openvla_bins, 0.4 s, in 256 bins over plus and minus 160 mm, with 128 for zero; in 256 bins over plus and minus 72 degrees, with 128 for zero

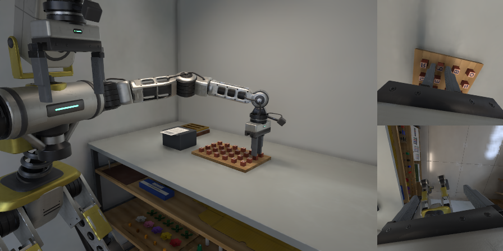R -215 -65 489, 0 97 25, -45 23 -87, 110. L 265 102 1007, 0 97 25, -71 18 -68, 24. Base. Camera 396, 0 -97 -25

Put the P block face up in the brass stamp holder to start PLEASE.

128 128 128 128 128 128 255 128 136 130 128 128 128 56 128 128 128
